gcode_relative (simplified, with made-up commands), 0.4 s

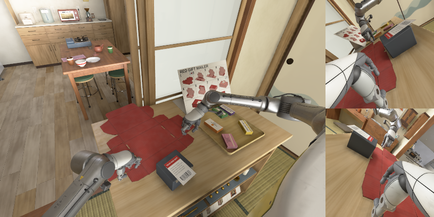R 560 -222 30, 0 14 -99, 7 99 14, 27, tips 15 20 122, 17 79 123, 6 47 81, -11 43 71. L 519 145 30, 3 -14 -99, -20 97 -14, 27, tips 15 -20 123, 17 -79 124, 6 -47 81, -11 -43 71. Base. Camera 130 242 667, 66 -44 -60, -55 -84 1

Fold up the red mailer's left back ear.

T1 G91 G1 X-0.2 Y2.6 Z-23.2 A0.0 B0.0 C0.0 S23.3
T1 M100 (thumb) 0.3 1.0 -0.6
T1 M100 (index) -0.6 3.0 1.0
T1 M100 (ring) 1.0 0.0 0.1
T2 G91 G1 X-0.4 Y-2.8 Z-23.7 A0.0 B0.0 C0.0 S23.7
T2 M100 (thumb) 0.5 -2.8 -1.0
T2 M100 (index) -0.9 -2.0 -0.2
T2 M100 (middle) 0.0 0.0 -0.9
T2 M100 (ring) 1.0 0.0 0.1
